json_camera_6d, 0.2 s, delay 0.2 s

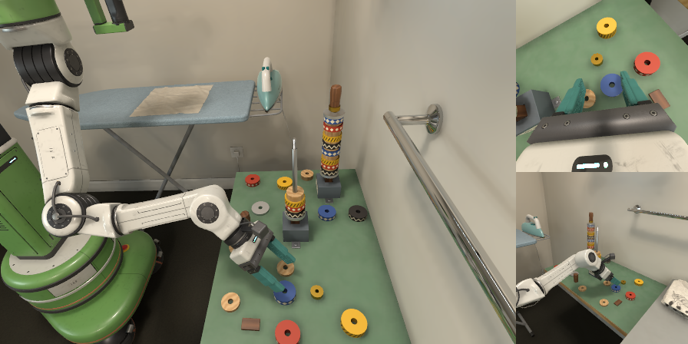R 56 228 638, 72 68 17, -41 60 -69, 65. Base. Camera 640, -9 -78 -62
{"arm": {"position": [0.056, 0.228, 0.638], "rotation": [0.568, -0.423, -0.706, -0.407, 0.600, -0.688], "gripper": 0.065}, "base": [0.000, 0.000, 0.000]}

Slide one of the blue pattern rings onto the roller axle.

{"arm": {"position": [0.060, 0.251, 0.631], "rotation": [0.542, -0.400, -0.739, -0.474, 0.580, -0.663], "gripper": 0.065}, "base": [0.000, 0.000, 0.000]}
